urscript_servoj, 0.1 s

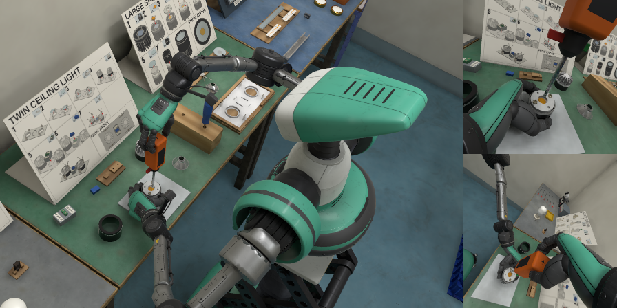R joints 85 17 -63 96 87 -77 -8, 424 110 281, 0 1 -100, 10 99 1, 36, tips 17 20 125, 25 70 125, 7 70 126, -10 43 56, -22 42 51. L joints 25 66 -62 119 -10 -15 130, 424 98 31, 12 -81 -58, -99 -14 -1, 47, tips 19 -16 124, 23 -77 125, 7 -79 124, -10 -43 56, -22 -42 51. Torso joints 268. Base. Camera -48 891 1384, 20 -61 -77, -84 -51 18
servoj([1.4778, 0.2954, -1.1072, 1.6838, 1.5168, -1.3450, -0.1459]) # right
rq_move(161) # right
set_thumb([0.017, 0.020, 0.125]) # right
set_index([0.025, 0.070, 0.125]) # right
set_middle([0.007, 0.070, 0.126]) # right
set_ring([-0.010, 0.043, 0.056]) # right
set_little([-0.022, 0.042, 0.051]) # right
servoj([0.4427, 1.1600, -1.0760, 2.0817, -0.1668, -0.2597, 2.2721]) # left
rq_move(131) # left
set_thumb([0.019, -0.016, 0.124]) # left
set_index([0.023, -0.077, 0.125]) # left
set_middle([0.007, -0.079, 0.124]) # left
set_ring([-0.010, -0.043, 0.056]) # left
set_little([-0.022, -0.042, 0.051]) # left
set_torso([0.268])
set_base([0.000, 0.000, 0.0000])

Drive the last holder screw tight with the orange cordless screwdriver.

servoj([1.4840, 0.3619, -1.1276, 1.7861, 1.3891, -1.3254, 0.1247]) # right
rq_move(200) # right
set_thumb([0.022, 0.062, 0.108]) # right
set_index([0.022, 0.050, 0.118]) # right
set_middle([0.006, 0.050, 0.118]) # right
servoj([0.4342, 1.1575, -1.0705, 2.0798, -0.1708, -0.2572, 2.2785]) # left
rq_move(171) # left
set_thumb([0.020, -0.056, 0.110]) # left
set_index([0.021, -0.056, 0.120]) # left
set_middle([0.006, -0.060, 0.120]) # left
set_base([0.000, 0.000, 0.0001])
